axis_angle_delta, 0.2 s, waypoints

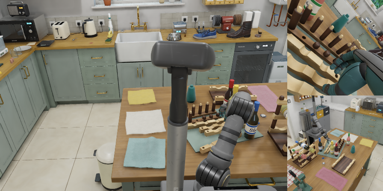R 559 -200 94, 1 1 -100, 99 10 1, 34, tips 12 16 104, 20 62 106, 5 63 105. Base. Camera -539 232 908, 86 2 -51, 0 -100 -4

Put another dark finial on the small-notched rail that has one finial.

position: 4.9 4.7 -0.1; rotation: -0.52 0.51 -0.68 0.6; gripper: 3.4; thumb: 0.0 0.0 0.0; index: 0.0 0.0 0.0; middle: 0.0 -0.1 -0.1
base: 0.0 0.0 0.0
